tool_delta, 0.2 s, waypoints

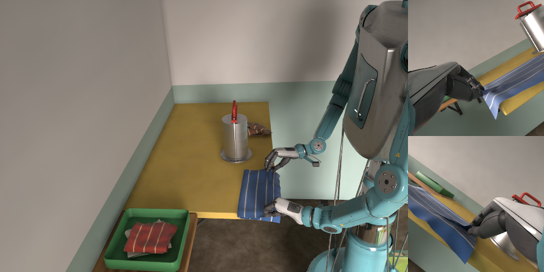R 209 837 1178, -66 73 -16, -74 -67 1, 0, tips 14 37 125, 19 52 126, 4 49 126. L 164 837 915, -55 71 45, 73 67 -17, 0, tips 14 -42 124, 23 -49 125, 5 -48 125. Base. Camera 865, -4 48 87, 100 8 0

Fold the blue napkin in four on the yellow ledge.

R500499501500500500500t503521492i500486494m501493496 L500500500500500500501t503485494i497512495m500504498 B500500500
